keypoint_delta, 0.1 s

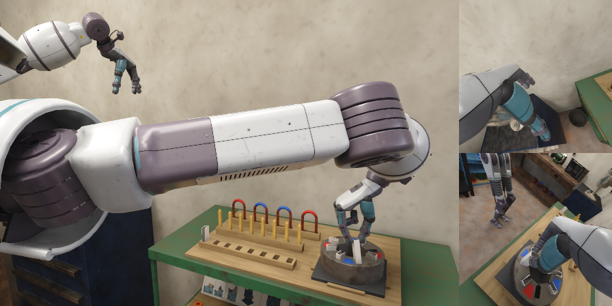R 350 426 817, 8 99 -8, -97 9 21, 2, tips 22 42 153, 24 72 155, 9 56 78. L -414 -11 1265, 0 100 0, -30 0 -95, 119, tips 21 14 152, 30 -130 154, 6 -130 154. Base. Camera 582, -1 20 98, 100 3 0

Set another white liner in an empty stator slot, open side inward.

R514507490479504511487500510t501507497i501491497m500500500 L501500500 B500500500
